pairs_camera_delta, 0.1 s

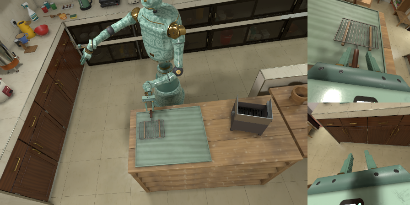R -661 -372 1730, -62 65 44, -35 -73 58, 35. L -34 62 1645, 9 100 -2, -99 9 11, 45. Base. Camera 1443, -14 -58 -80

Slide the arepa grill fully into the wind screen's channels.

R: position x=+0 y=+0 z=+0 | L: position x=+2 y=+7 z=+4 rotation rx=-0.1 ry=-0.6 rz=-0.8 | base forward=+0 left=+0 turn_left=+0.0
